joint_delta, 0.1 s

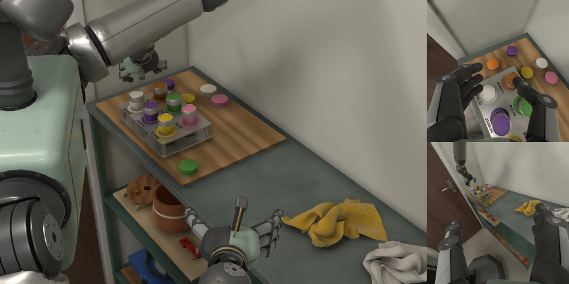R joints 14 40 0 141 -72 10 167, 387 -50 317, 15 94 -30, 97 -19 -13, 126, tips 0 -75 145, 23 74 147, 0 74 147, -23 74 147. L joints 110 20 117 118 16 -27 -36, 219 757 168, -1 71 -70, 100 0 -2, 54, tips 0 36 145, 23 -35 147, 0 -35 147, -23 -35 146. Torso joints 807. Base. Camera 299 -944 1122, 5 81 -58, 100 -8 -2

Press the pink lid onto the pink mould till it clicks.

R500500500498500501498500 L500498500500499502501501t500500500i500500500m500500500r500500500 B485548475
